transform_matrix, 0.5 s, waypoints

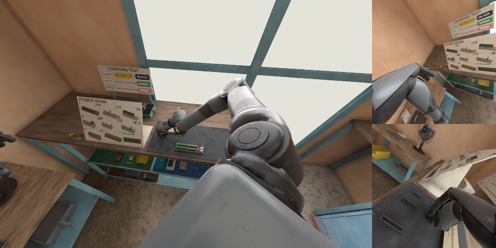R 576 -292 881, 7 6 -100, 79 60 10, 0, tips 17 40 123, 24 56 125, 6 55 124, -13 40 63. L 538 176 1288, 0 0 -100, -100 0 0, 96, tips 17 13 122, 29 -106 123, 6 -107 125, -18 -107 121. Base. Head -44 49. Camera 106 -55 1580, 47 -46 -75, -70 -72 0
right matrix: -0.605 0.793 0.073 0.576 0.796 0.601 0.065 -0.292 0.008 0.097 -0.995 0.881; gripper: 0.000; thumb: 0.017 0.040 0.123; index: 0.024 0.056 0.125; middle: 0.006 0.055 0.124; ring: -0.013 0.040 0.063
left matrix: 0.000 -1.000 -0.001 0.538 -1.000 0.000 0.000 0.176 0.000 0.001 -1.000 1.288; gripper: 0.096; thumb: 0.017 0.013 0.122; index: 0.029 -0.106 0.123; middle: 0.006 -0.107 0.125; ring: -0.018 -0.107 0.121
base: 0.000 0.000 0.000
head: -0.774 0.854

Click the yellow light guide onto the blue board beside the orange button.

right matrix: -0.611 0.789 0.072 0.569 0.792 0.607 0.063 -0.299 0.006 0.095 -0.995 0.921; thumb: 0.018 0.050 0.119; index: 0.024 0.051 0.123; middle: 0.006 0.049 0.121; ring: -0.013 0.041 0.058
left matrix: -0.001 -1.000 0.001 0.538 -1.000 0.001 0.001 0.175 -0.001 -0.001 -1.000 1.289
